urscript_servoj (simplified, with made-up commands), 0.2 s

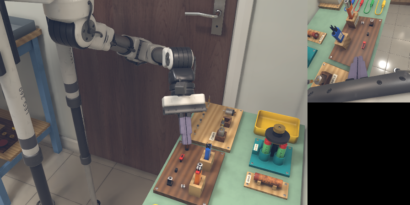R joints -75 58 93 140 107 73 9, 588 -135 37, 21 -61 -77, -95 -32 0, 0. Torso joints 615. Camera 633 -784 606, -17 81 -57, 98 20 0
servoj([-1.3029, 1.0171, 1.6216, 2.4520, 1.8698, 1.2683, 0.1630])
rq_move(254)
set_torso([0.615])

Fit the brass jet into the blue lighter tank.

servoj([-1.2415, 1.0653, 1.5107, 2.4297, 1.7395, 1.2978, 0.2016])
